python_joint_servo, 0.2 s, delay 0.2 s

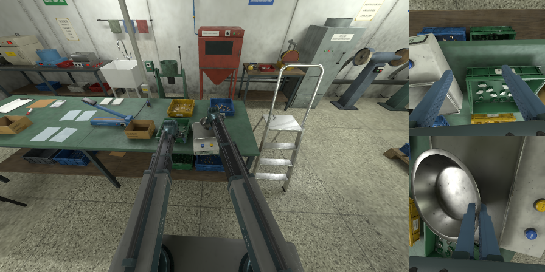R joints -12 146 173 -2 -63 -86, 861 1 157, 45 7 -89, -88 -13 -45, 5. L joints 5 62 106 0 -68 0, 707 222 149, 37 3 -93, -8 100 0, 80. Torso joints 661. Camera 45 5 837, 73 4 -69, 5 -100 0
right.servo_j([-0.217, 0.146, 0.173, -0.035, -1.100, -1.493])
right.gripper.move(0.005)
left.servo_j([0.080, 0.062, 0.106, 0.003, -1.184, 0.001])
left.gripper.move(0.080)
torso.move(0.661)

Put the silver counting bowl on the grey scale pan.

right.servo_j([-0.215, 0.146, 0.173, -0.034, -1.096, -1.495])
right.gripper.move(0.000)
left.servo_j([0.080, 0.062, 0.105, 0.003, -1.182, 0.001])
torso.move(0.659)
